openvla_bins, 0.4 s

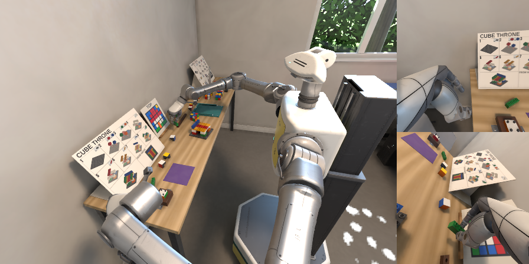R -166 -69 1242, -18 71 68, -69 41 -60, 2, tips 16 37 134, 17 62 135, 7 48 68, -11 46 60. L -233 251 630, 5 44 90, 100 -8 -2, 25, tips 14 -22 134, 16 -79 136, 7 -47 80, -11 -43 71. Base. Camera 711, -7 -82 -56

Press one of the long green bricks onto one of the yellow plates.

176 96 104 126 116 119 0 128 128 128 128 128 128 128 128 127 128 128 128 128 128 128 128 128 128 62 128 128 128 128 128 128 128 128 128 128 128 128 128 128 128
